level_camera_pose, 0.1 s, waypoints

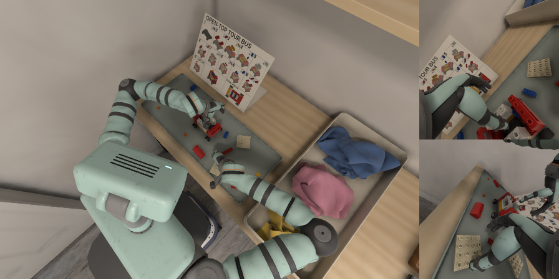R 2 834 236, 0 100 0, -38 0 93, 71, tips 13 -3 104, 20 80 105, 5 81 105. L -9 765 436, -1 100 -1, -75 -1 -66, 69, tips 13 2 105, 20 -80 106, 6 -80 105. Base. Camera 897, -4 92 39, 100 4 0
R500709309500600500462500593071t500500500i500500500m500500500 L498691359499600499425499434069t500500500i500500500m500500500 B500500500

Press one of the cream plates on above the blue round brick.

R501714307500600500469500595071t499500500m500499500 L508693353499600500427499432068i500501500 B501500500
